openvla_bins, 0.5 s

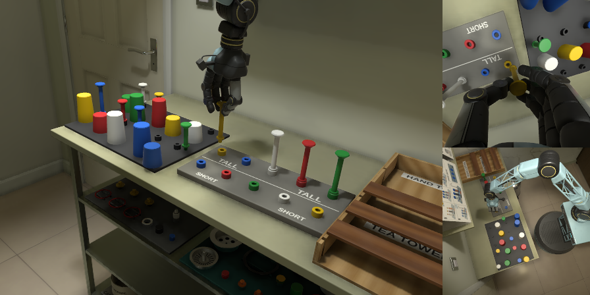R 4 -119 1076, -13 84 53, -54 -51 67, 10, tips 0 -16 175, 30 12 176, 0 17 178, -30 11 176. Camera 540, 6 -90 -44

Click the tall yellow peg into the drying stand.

131 135 123 128 129 129 0 128 128 128 128 128 128 128 128 128 128 127 128
